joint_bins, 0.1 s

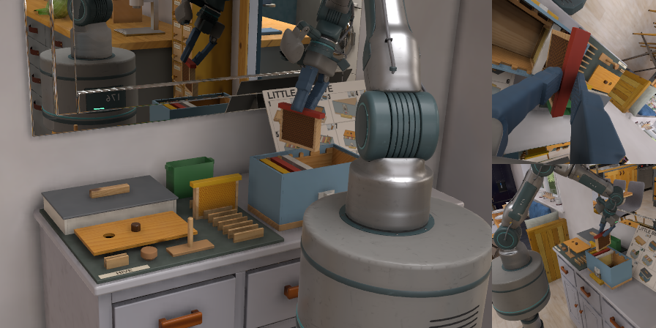R joints 25 33 94 22 72 -50, 528 -137 284, -12 44 -89, -22 86 46, 19. Torso joints 306. Base. Camera -911 869 748, 81 -48 -33, -50 -86 3

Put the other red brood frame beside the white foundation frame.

133 129 130 132 123 133 27 128 128 128 128
